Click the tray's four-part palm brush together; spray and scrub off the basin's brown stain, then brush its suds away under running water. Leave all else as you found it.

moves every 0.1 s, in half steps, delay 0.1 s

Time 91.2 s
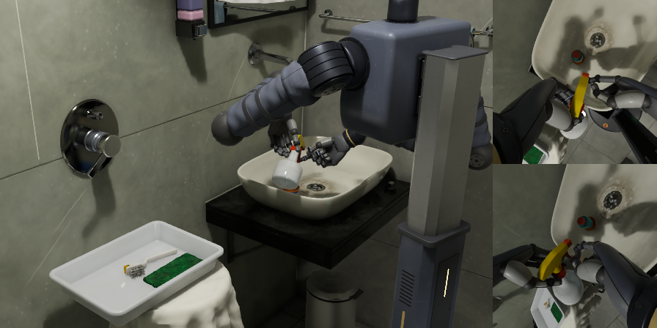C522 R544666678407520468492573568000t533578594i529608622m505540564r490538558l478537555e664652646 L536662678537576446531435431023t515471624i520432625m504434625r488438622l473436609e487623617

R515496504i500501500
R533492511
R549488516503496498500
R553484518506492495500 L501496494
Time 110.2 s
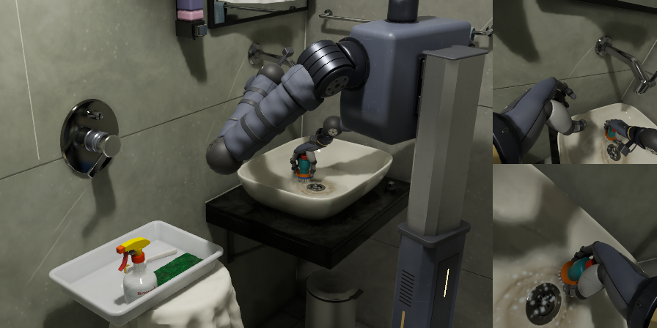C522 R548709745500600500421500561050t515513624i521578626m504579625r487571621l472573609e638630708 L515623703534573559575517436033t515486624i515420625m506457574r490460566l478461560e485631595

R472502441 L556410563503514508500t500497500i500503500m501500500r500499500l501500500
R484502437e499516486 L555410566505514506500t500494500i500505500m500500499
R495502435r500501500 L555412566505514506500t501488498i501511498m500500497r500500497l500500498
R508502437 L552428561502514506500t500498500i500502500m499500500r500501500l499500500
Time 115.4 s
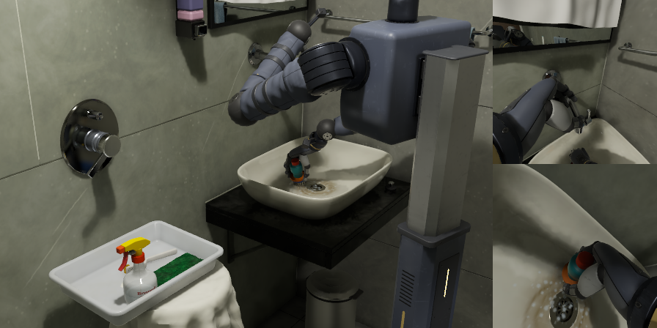C522 R543709737500600500421500561048t516514625i521577625m505577626r488570621l472573609e636632706 L542599736539574555559526424020t515477624i516428626m506457574r490460566l478461559e497615636

R556504546
R564504537
R570504521
R570504508
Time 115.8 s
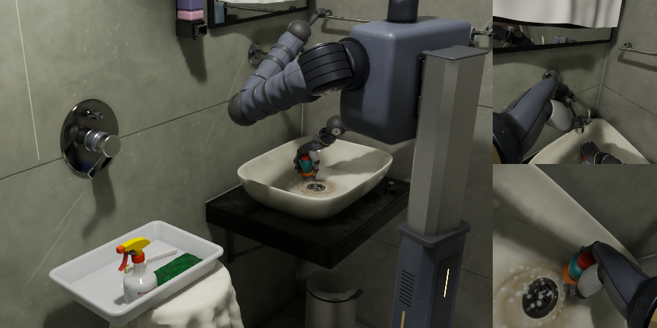C522 R554709749500600500421499561048t515514624i521577625m505577626r487570622l472573609e643628709 L542599736539574555559526424020t515477624i516428626m506457574r490460566l478461559e497615636

R570504491
R567504476
R559506462
R550506449
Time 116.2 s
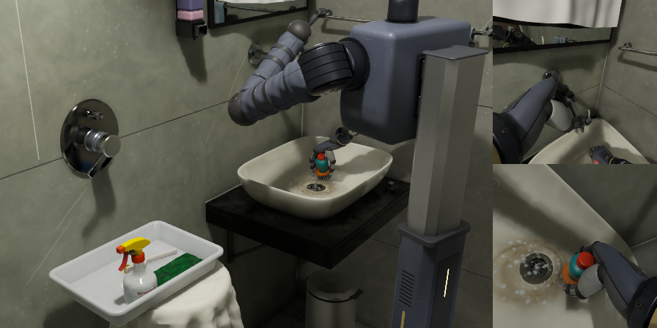C522 R568709748499600501421499561048t515514624i521577625m505577626r487570622l472573609e656626708 L542599736539574555559526424020t515477624i516428626m506457574r490460566l478461559e497615636

R534506438t502520497m500494498r500499500
R521506433
R505506429e522508479
R493506429e509514481
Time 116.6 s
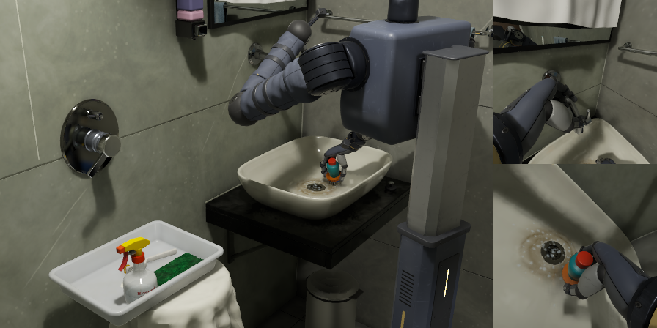C522 R575709738499600501421499561048t515514624i521577625m505577626r487570622l472573609e666626703 L542599736539574555559526424020t515477624i516428626m506457574r490460566l478461559e497615636

R478506432
R466506436
R454508444
R444508454
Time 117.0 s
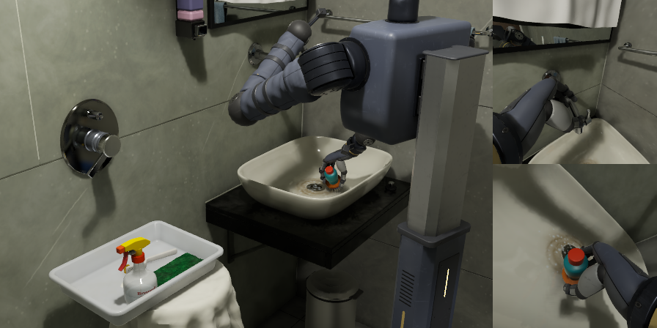C522 R572709722500600501421499561048t515514624i521577625m505577625r487571622l472573609e666630699 L542599736539574555559526424020t515477624i516428626m506457574r490460566l478461559e497615636

R437506464t502520497m500496499r501496499
R432506478
R430506496
R431506511
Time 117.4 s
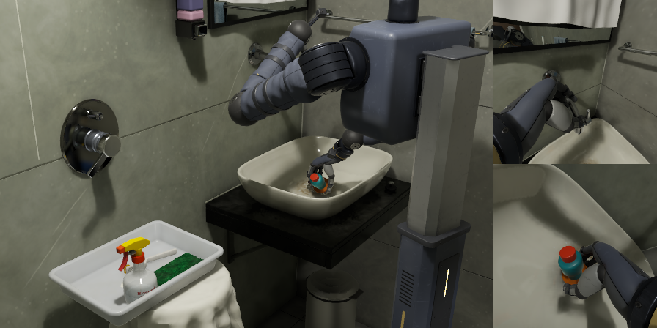C522 R561709716500600501421499561048t515514625i520577625m505576625r487571621l472573609e656637697 L542599736539574555559526424020t515477624i516428626m506457574r490460566l478461559e497615636

R436506527
R442506540
R456504552e449488522
R469504562
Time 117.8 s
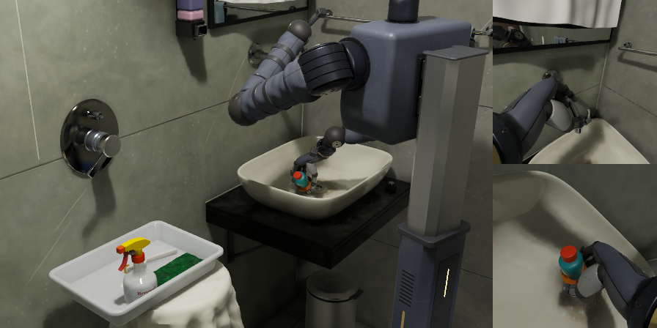C522 R546709720500600501421500561048t516514625i520576625m505576625r488571621l472573609e643639698 L542599736539574555559526424020t515477624i516428626m506457574r490460566l478461559e497615636

R485504571
R499504570
R515504568
R528504566t499520497r500498500
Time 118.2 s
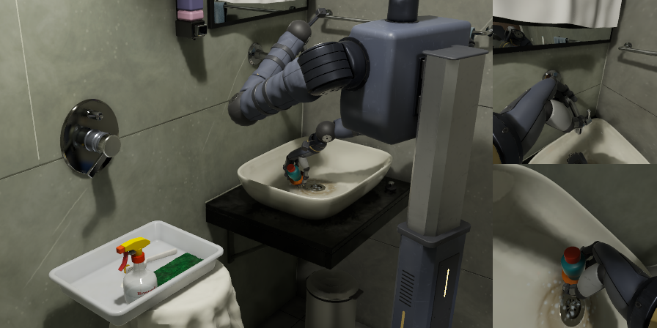C522 R542709733500600500421500561048t517514625i520576625m505576625r488571621l472573609e636635703 L542599736539574555559526424020t515477624i516428626m506457574r490460566l478461559e497615636

R539504561
R550506552
R559504541
R567504531
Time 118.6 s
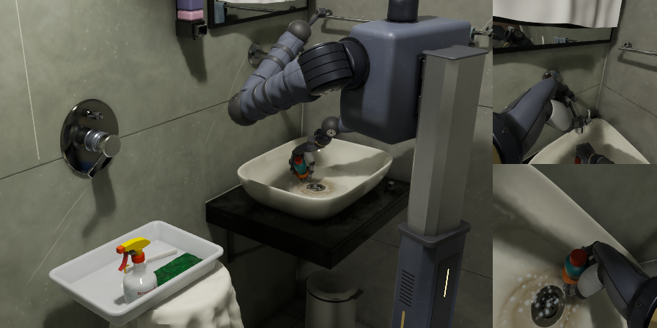C522 R549709746500600500421499561048t516514625i521576625m505577625r488571622l472573609e639631707 L542599736539574555559526424020t515477624i516428626m506457574r490460566l478461559e497615636

R571504515
R570504501
R564504486
R554504478
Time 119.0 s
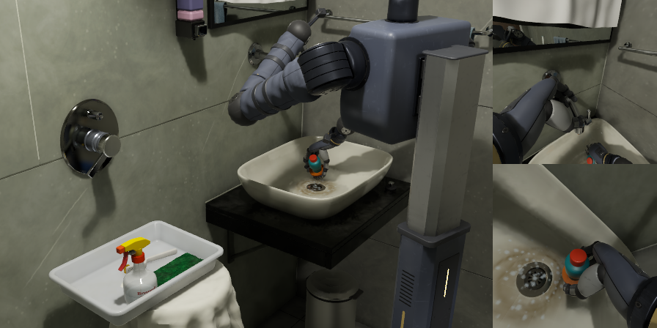C522 R563709750500600501421499561048t515514625i521577625m505577625r488571622l472573609e651628708 L542599736539574555559526424020t515477624i516428626m506457574r490460566l478461559e497615636

R531504485
R511504495
hold
hold
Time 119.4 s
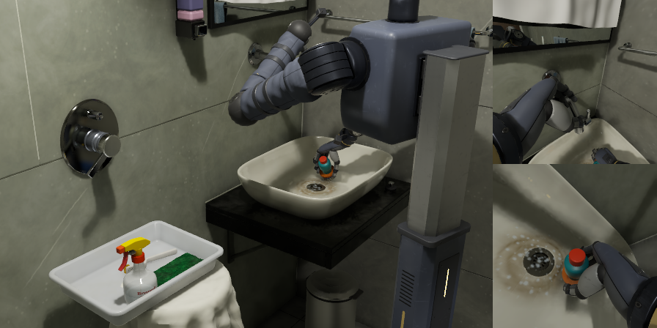C522 R570709747500600501421499561048t515514625i521577625m505577625r487570622l472573609e658627706 L542599736539574555559526424020t515477624i516428626m506457574r490460566l478461559e497615636

R504504502492500503500
R506504505486500508500e501480519
R509504509479500513500
R509502509475500516500
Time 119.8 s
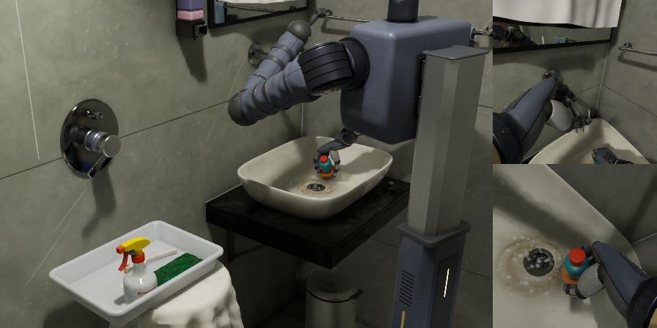C522 R570709747497600496421500561048t515514625i521577625m505577625r487570622l472573609e658625708 L542599736539574555559526424020t515477624i516428626m506457574r490460566l478461559e497615636

R510504510472500516500e495482514
R509504513475500516500e491500501
R507504512473500517500e489516491
R508504511473500517500e485526486
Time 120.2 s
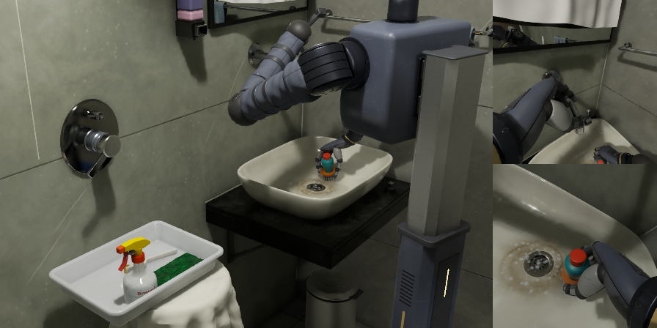C522 R572709749486596477421503561048t515514625i521576625m505577625r487570622l472573609e657622711 L542599736539574555559526424020t515477624i516428626m506457574r490460566l478461559e497615636

R505504511476500518500e481526484
R503504508481500514500t500515498i500491498m500497499r500499500
R502502503489500508500t500505500i500497500m500499500r500499500
Rt500499500i500501500m500501500r500501500l500501500
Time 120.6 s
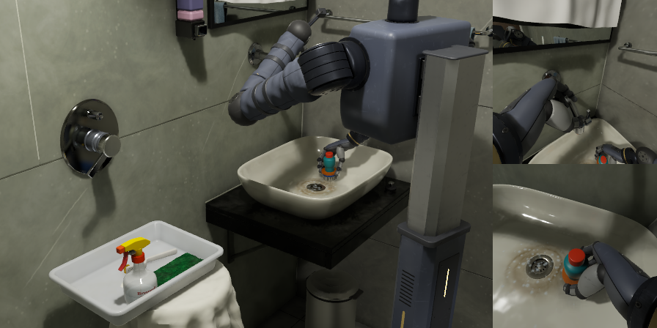C522 R573710751475589462421504561048t515514625i521577625m505577625r487570622l472573609e653627708 L542599736539574555559526424020t515477624i516428626m506457574r490460566l478461559e497615636

Rt500498500i500502500m500502500r500502500l500503500
Rt500497500i500503500m500503500r500504500l500504500
Rt500496500i500504500m500504500r500505500l500505500
Rt500490500i500511500m500511500r500518500l500517499
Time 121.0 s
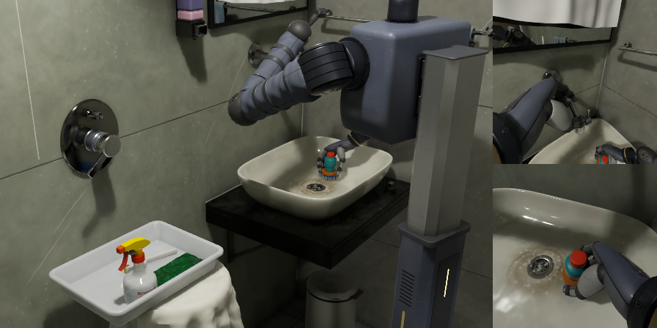C522 R573710751473587459421504561053t515511625i521579625m505579625r487573622l472576609e653627708 L542599736539574555559526424020t515477624i516428626m506457574r490460566l478461559e497615636

Rt500492500i500510500
Rm499507500
Rt500499500
hold
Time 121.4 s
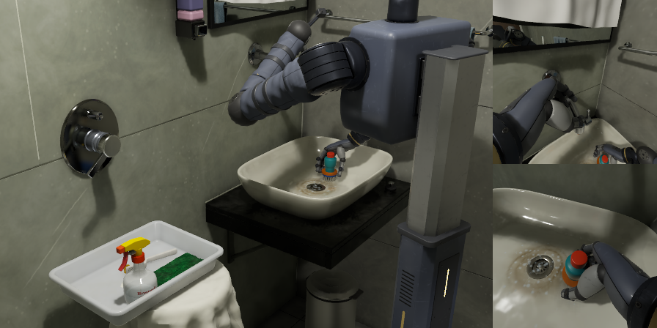C522 R573710751473587459421504561072t515503625i521590625m505589625r487589622l472592608e653627708 L542599736539574555559526424020t515477624i516428626m506457574r490460566l478461559e497615636

hold
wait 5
R500494500505500496500
R500490500511500492500
R500484500518500487500
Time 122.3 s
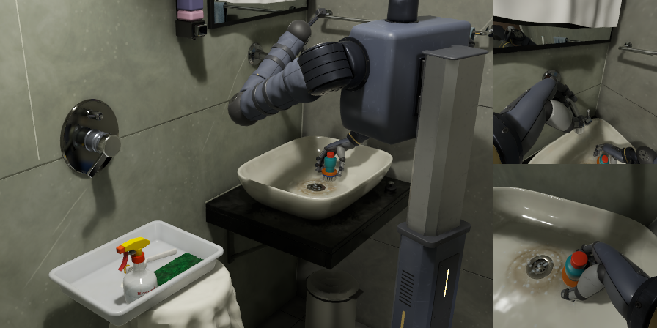C522 R573709751475589461421504561073t515502625i521590625m504591625r487591622l472593608e653627708 L542599736539574555559526424020t515477624i516428626m506457574r490460566l478461559e497615636

R500482500523500484500
R499486498527500483500
R499496496527498483500
R498500497524498482500
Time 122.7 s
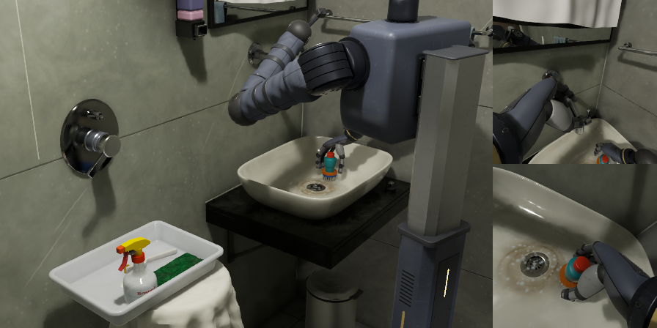C522 R573707752485596475421503561073t515502625i521590625m504591625r487591622l472593608e658619712 L542599736539574555559526424020t515477624i516428626m506457574r490460566l478461559e497615636

R499500498524500482500
R497498500522500486500
R499498498519500489500
R500500500513500491500
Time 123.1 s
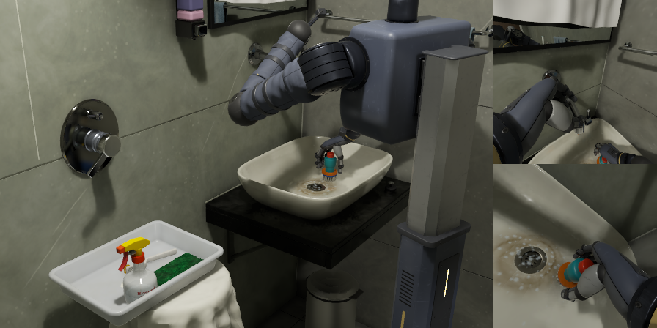C522 R573707752497600494421501561073t515502625i521590625m504591625r487591622l472593608e658619713 L542599736539574555559526424020t515477624i516428626m506457574r490460566l478461559e497615636

R500500500506500495500
R500500500503500498500
hold
hold
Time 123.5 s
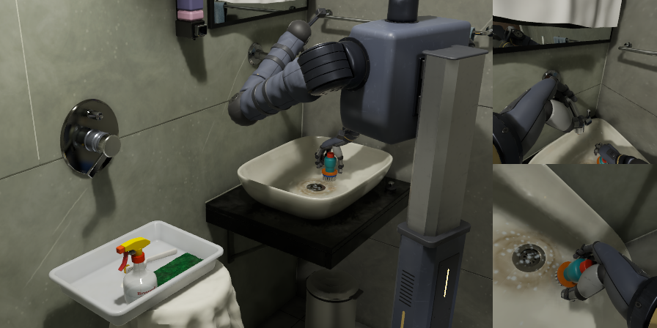C522 R573707752501600499421501561073t515502625i521590625m504591625r487591622l472593608e658621711 L542599736539574555559526424020t515477624i516428626m506457574r490460566l478461559e497615636

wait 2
R500504500t500501500i500499500m500499500r500499500l500499500
R500506497t500507500i500496500m500498499r500497500l500498501
R501510494501500502500t501500500i500499500m500499500
R499512496t501510500i500494500m500496500
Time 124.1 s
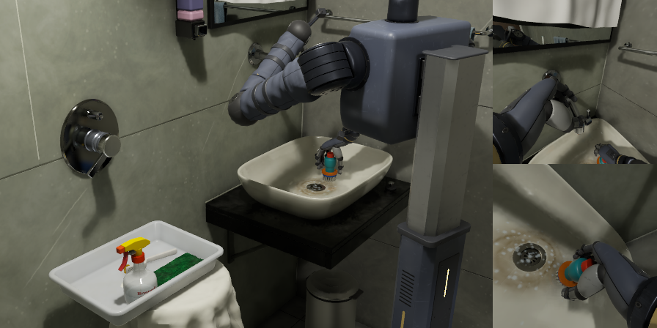C522 R573708751501600499421501561068t515506625i521588625m504589625r487589622l472591608e658621711 L542599736539574555559526424020t515477624i516428626m506457574r490460566l478461559e497615636

R499508496t500500499i500499500m500499500
Rt500506500i500496500m500498500
Rt499496500i500502500m500501500
Rt500503500i500496500m500496500r500496500l500496500
Rt500511500i500488500m500488500r500489500l500488500
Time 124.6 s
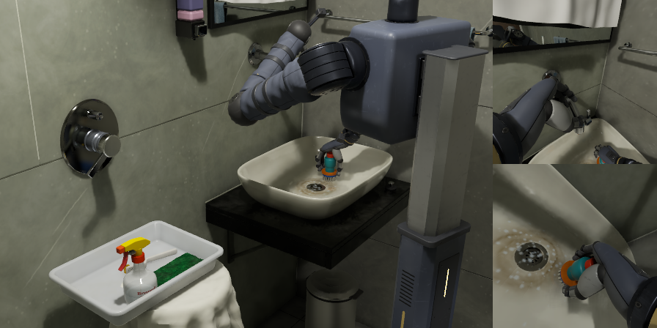C522 R573709751500600500421500561062t515510625i521585625m504587625r487588622l472591609e658622710 L542599736539574555559526424020t515477624i516428626m506457574r490460566l478461559e497615636

Rt500511500m500488500r500489500l500488500
Rt500501500i500500499m500496500r500494500l500495500
Rt501510498i500497499m500502499
Rt501521496i499492499m500500499
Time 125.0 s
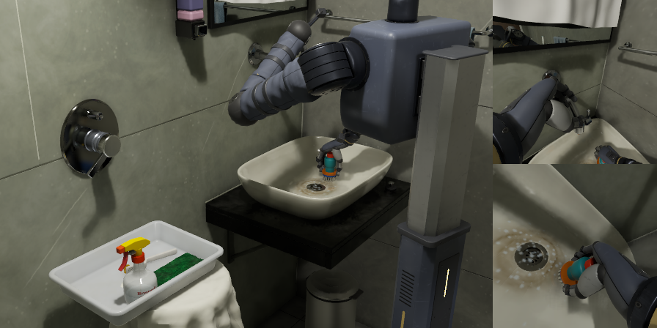C522 R573709751500600500421500561052t515512625i521579626m504579626r487577622l472578609e658622710 L542599736539574555559526424020t515477624i516428626m506457574r490460566l478461559e497615636

Rt502527495i499486499m500495499
R500500500t501523496i499485498m500493499
Rt502525495i500481497m501489498r500497500l500496500
Ri500480497m501488498r500496500
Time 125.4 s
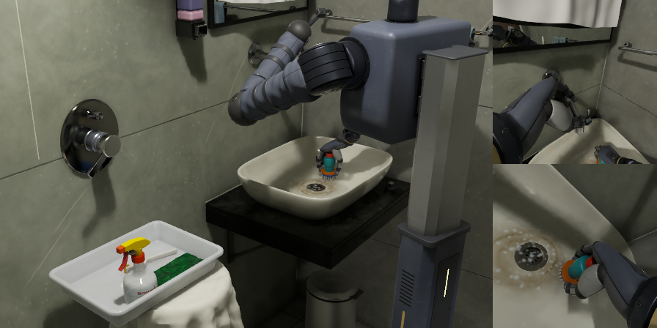C522 R573709751500600500421500561050t515517624i521581626m503582625r487577622l472579609e658622710 L542599736539574555559526424020t515477624i516428626m506457574r490460566l478461559e497615636

Ri499481497
Rm500490498
hold
hold
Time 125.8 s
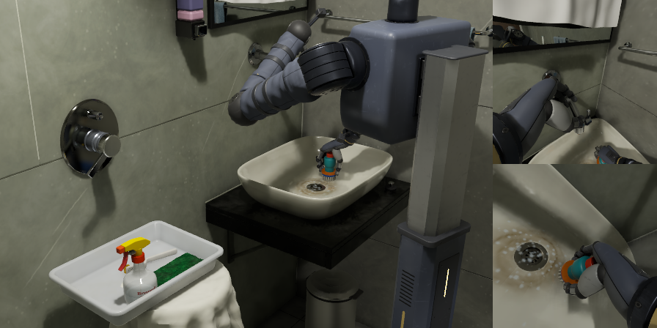C522 R573709751500600500421500561049t515516624i521580625m504581625r487573622l472575609e658622710 L542599736539574555559526424020t515477624i516428626m506457574r490460566l478461559e497615636

hold
hold
R473502507
R448504513
R433504514e437508512
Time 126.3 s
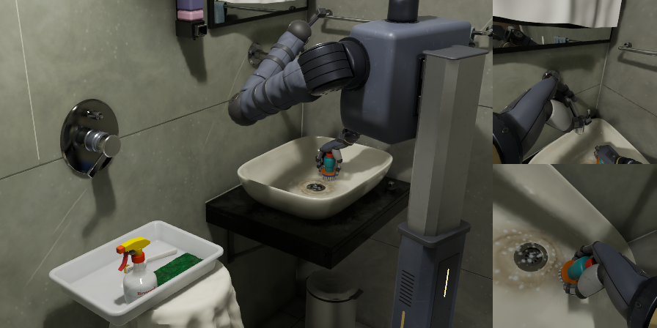C522 R571709752500600500421500561049t515516624i521580625m503581625r487573622l472575609e656623711 L542599736539574555559526424020t515477624i516428626m506457574r490460566l478461559e497615636

R441502511
R481502491
R528502470
R553502457
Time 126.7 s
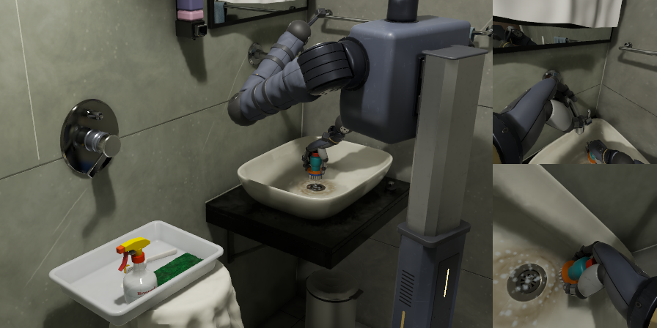C522 R561709753500600500421500561049t515516624i521579625m503580625r487573622l472575609e647624712 L542599736539574555559526424020t515477624i516428626m506457574r490460566l478461559e497615636

R555502453
R553504454
R551504455
R551502455
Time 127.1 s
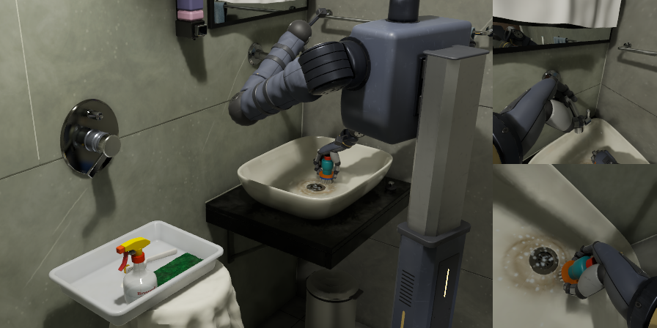C522 R572709743499600500421499561049t515516624i521579625m503580625r487573622l472575609e660624708 L543599736539574555559526424020t515477624i516428626m506457574r490460566l478461559e497615636

R545502460
R507504490
R464504521t501527494r500498499
R441502541e439508525
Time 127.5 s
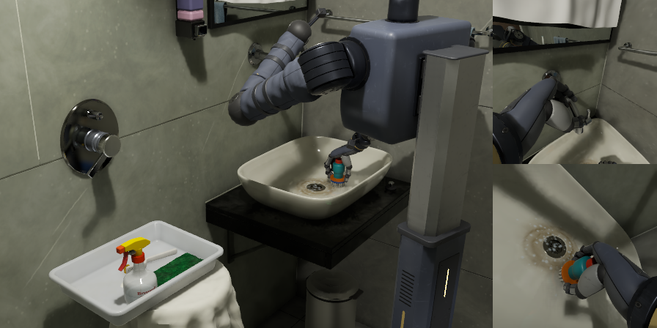C522 R579709737500600500421500561049t515516624i521579625m503580625r487573622l472575609e667624705 L543599736539574555559526424020t515477624i516428626m506457574r490460566l478461559e497615636

R434502545e434506525
R436502544e432508522
R439502542e431506518
R439502542e426504514
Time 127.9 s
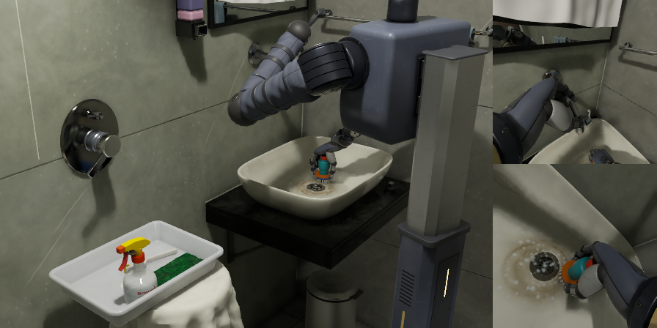C522 R565709745500600500421500561049t515516624i521579625m503580625r487572621l472575609e654625709 L542599736539574555559526424020t515477624i516428626m506457574r490460566l478461559e497615636

R443504537e434502511
R480504507
R524502472
R549504455
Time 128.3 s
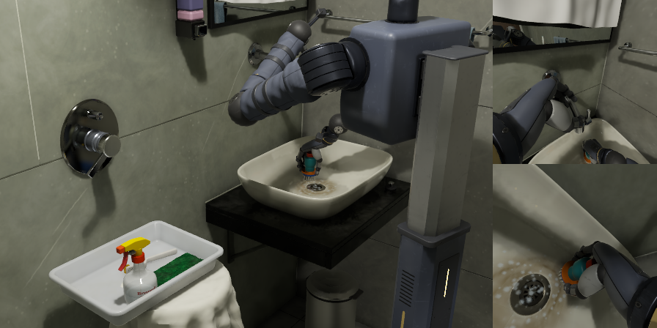C522 R555709751500600500421500561049t514515624i521579625m503580625r487572621l472575609e643626712 L542599736539574555559526424020t515477624i516428626m506457574r490460566l478461559e497615636

R553504451
R551504451
R549504452
R549504452t503528494
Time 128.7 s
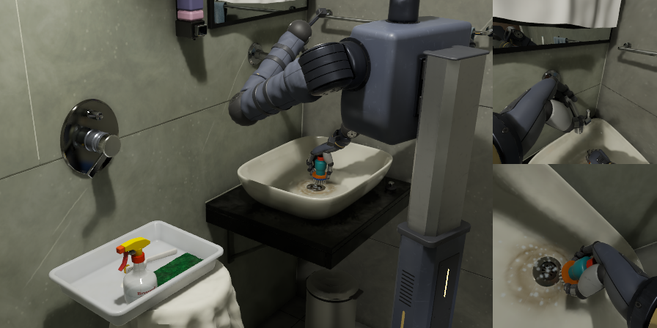C522 R565709742499600500421499561049t514515624i521579625m503580625r487572621l472575609e655627708 L543599736539574555559526424020t515477624i516428626m506457574r490460566l478461559e497615636

R551504451
R552504450
R545504457
R507504485e504498499
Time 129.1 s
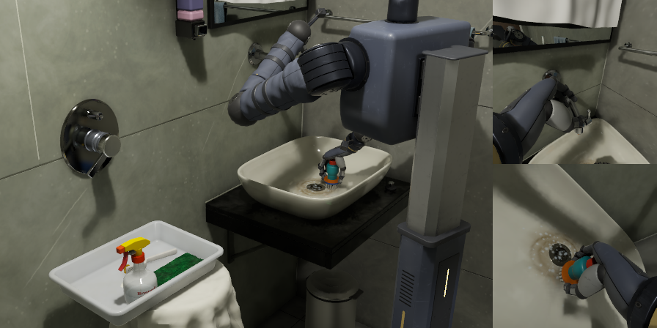C522 R575709732499600500421500561049t515516624i521579625m503580625r487572621l472575609e666626704 L542599736539574555559526424020t515477624i516428626m506457574r490460566l478461559e497615636

R466504518
R443504534
R438504538
R440504536
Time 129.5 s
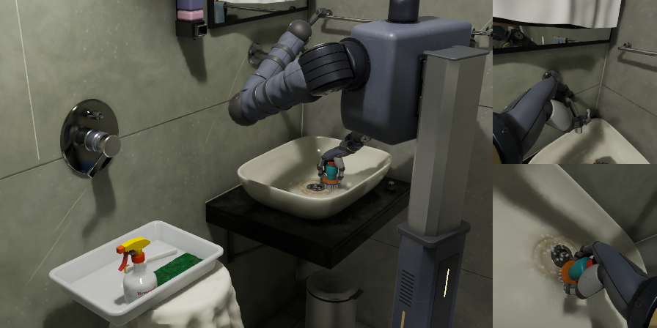C522 R571709733500600500421500561049t515515624i521579625m503580625r487572621l472575609e662627705 L542599736539574555559526424020t515477624i516428626m506457574r490460566l478461559e497615636

R441504535
R443504537
R443504537
R440504536
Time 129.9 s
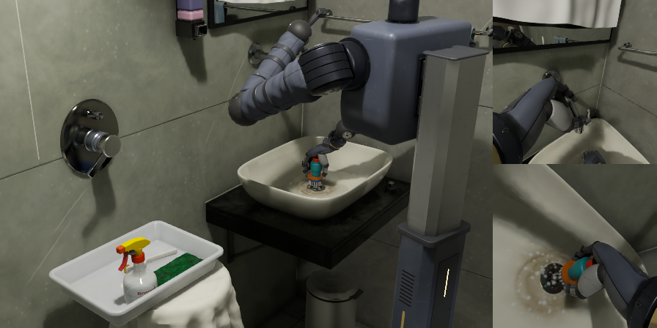C522 R559709740500600500421500561049t515515624i521579625m503580625r487572621l472575609e649629708 L542599736539574555559526424020t515477624i516428626m506457574r490460566l478461559e497615636

R448504530
R486504498e486500501
R531504468e537502493
R552504450e561506485
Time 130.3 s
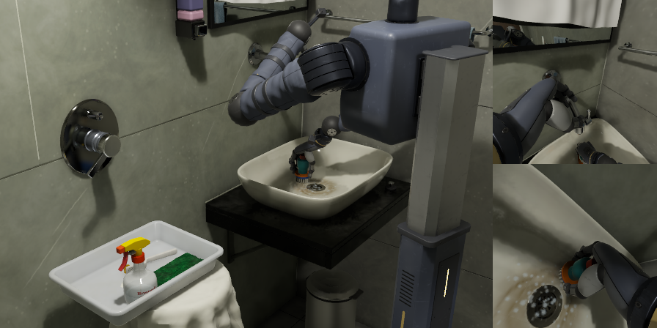C522 R548709746500600500421500561049t515515624i521579625m503580625r487572621l472575609e639629710 L542599736539574555559526424020t515477624i516428626m506457574r490460566l478461559e497615636

R557504446e566506482
R556504447e563504481
R554504448e560500481
R554504448e559498479
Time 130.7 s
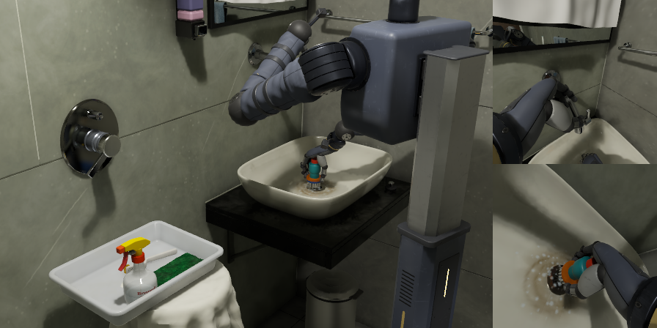C522 R559709735500600500421500561049t515515624i521579625m503580625r487572621l472575609e652630706 L542599736539574555559526424020t515477624i516428626m506457574r490460566l478461559e497615636

R556504447e558496478
R557504446e555494477
R553504451
R534504468
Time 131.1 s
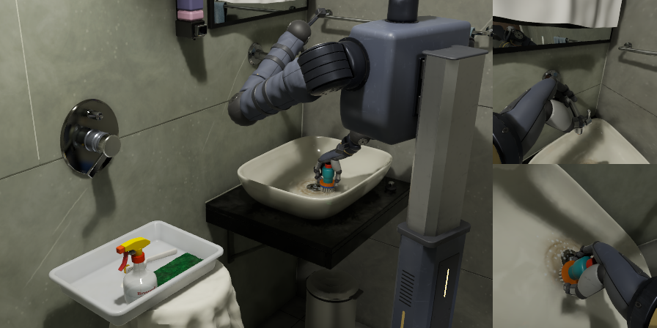C522 R570709724500600500421500561049t515515624i521579625m503580625r487572621l472575609e664629702 L542599736539574555559526424020t515477624i516428626m506457574r490460566l478461559e497615636

hold
R505504496
hold
R498504501
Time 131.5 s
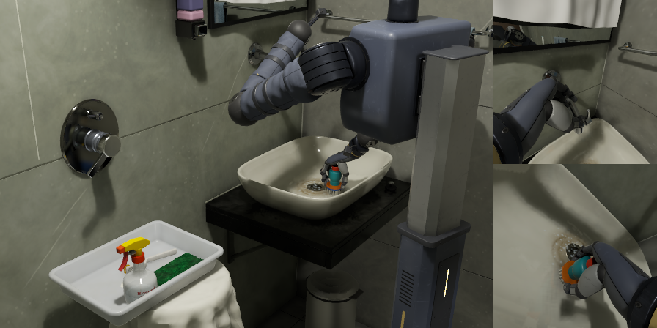C522 R574709720500600500421500561049t515515624i521579625m503580625r487572621l472575609e668628700 L542599736539574555559526424020t515477624i516428626m506457574r490460566l478461559e497615636

R479504515
R455504530
R442504540
R439504542
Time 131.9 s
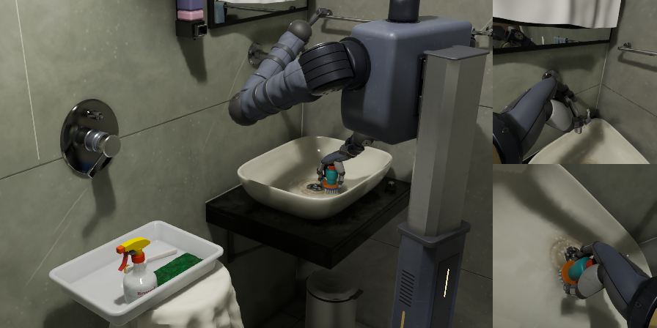C522 R570709723500600500421500561049t515515624i521579625m503580625r487572621l472575609e663629702 L543599736539574555559526424020t515477624i516428626m506457574r490460566l478461559e497615636

R439504542
R439502545t500530493i499486498m501494499
R435502537
R432504539t505531493i500489498m501495499r500498500e430500516
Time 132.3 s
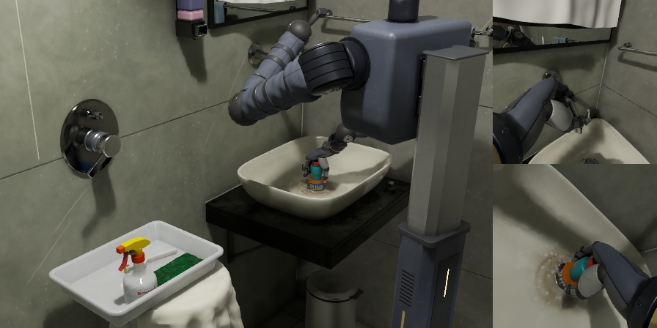C522 R559709731500600500421500561049t513514624i521577625m503579625r487572621l472575609e650631705 L542599736539574555559526424020t515477624i516428626m506457574r490460566l478461559e497615636

R428502540
R444502536t502528494i500488497m500493499
R487502502
R532502469
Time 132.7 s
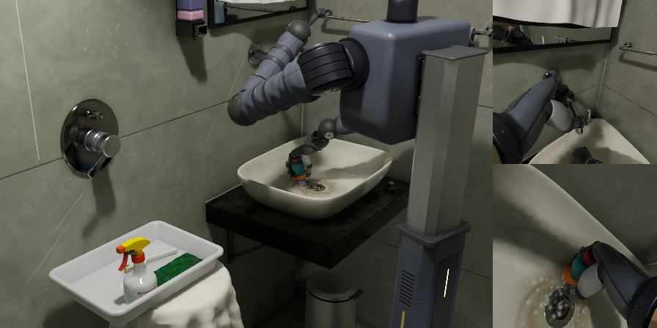C522 R543709740500600499421500561047t515515624i521574625m504578625r487572621l472575609e635631708 L542599736539574555559526424020t515477624i516428626m506457574r490460566l478461559e497615636

R557502453t500527494r501499500
R560502449
R557502449
R554502448
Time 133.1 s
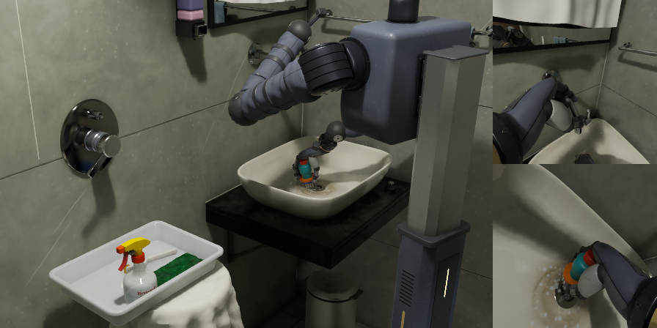C522 R552709732500600500421500561047t515515624i521575625m504578625r488573622l472575609e646632705 L543599736539574555559526424020t515477624i516428626m506457574r490460566l478461559e497615636

R554502448e555496484
R557502449t499527494r500497499e555492484
R557502449e553494481
R549502455e546496481
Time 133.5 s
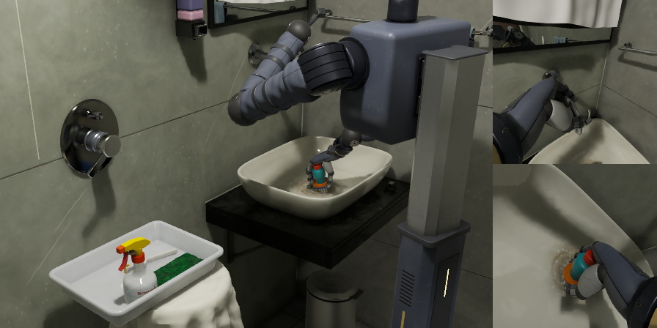C522 R561709723500600500421500561047t515515624i521575625m504578625r488573622l472575609e658632702 L542599736539574555559526424020t515477624i516428626m506457574r490460566l478461559e497615636

R509502486e508502494
R469502518e469506508
R446502534e447508516
R441502538e443508517
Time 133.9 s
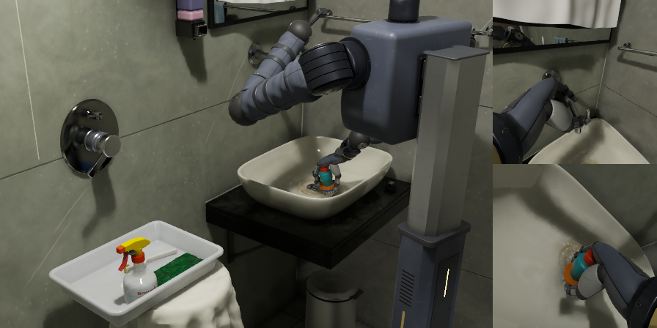C522 R567709717499600500421500561047t513515624i521574625m504578625r487573621l472575609e660632700 L543599736539574555559526424020t515477624i516428626m506457574r490460566l478461559e497615636

R443502537e442508515
R444502536e442506512
R445502537e441504511
R444502538e438500510
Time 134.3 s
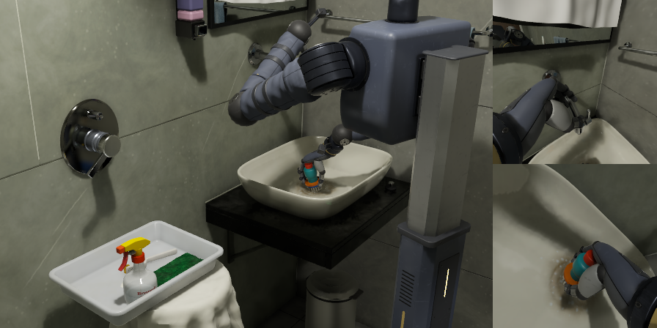C522 R553709726500600500421500561047t513514624i521574625m504578625r487573621l472575609e648634704 L542599736539574555559526424020t515477624i516428626m506457574r490460566l478461559e497615636

R441502538e437498509
R449502532e443498507
R487502502
R527502473
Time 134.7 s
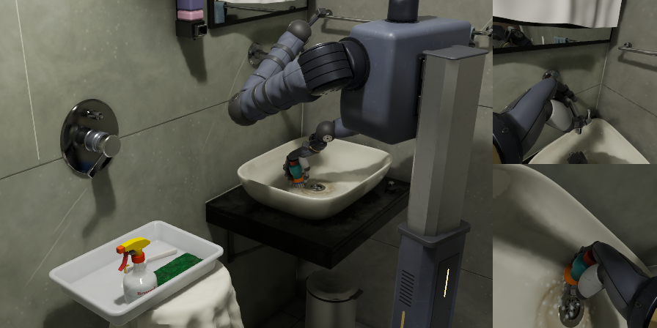C522 R542709733500600500421500561047t513514624i521574625m504578625r487573621l472575609e635633706 L542599736539574555559526424020t515477624i516428626m506457574r490460566l478461559e497615636

R548502457
R552502452
R550502454
R549502455
